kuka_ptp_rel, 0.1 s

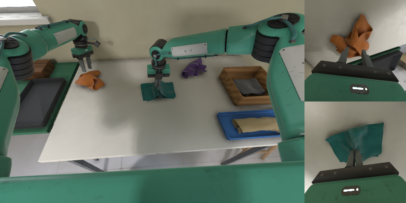R joints 99 18 -115 85 -79 69 62, 634 -58 58, 0 1 -100, 2 -100 -1, 4. L joints 94 21 -119 35 113 -94 -98, 758 353 88, -27 9 -96, -91 31 29, 41. Torso joints 569. Head -3 53. Camera 131 -3 572, 60 -3 -80, -5 -100 0

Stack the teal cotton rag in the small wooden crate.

R: PTP_REL {A1 0.86, A2 0.38, A3 0.50, A4 0.41, A5 0.55, A6 0.86, A7 -0.10}
R: GRIP(0.0)
